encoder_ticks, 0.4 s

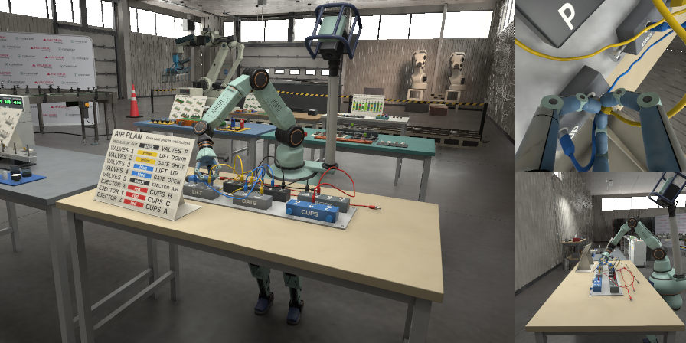R joints 32 27 104 68 50 -104, 523 -147 76, 51 44 -74, 74 22 64, 8, tips 0 -8 129, 13 1 133, -12 9 133. Torso joints 218. Base. Camera 1787 631 510, -88 -39 -25, -41 91 3
2411,2350,3229,2820,2618,869,8,0,-8,129,13,1,133,-12,9,133,218,0,0,2048

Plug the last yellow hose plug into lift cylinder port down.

2410,2361,3227,2827,2614,861,0,0,-8,129,2,1,127,-4,2,127,218,0,0,2048
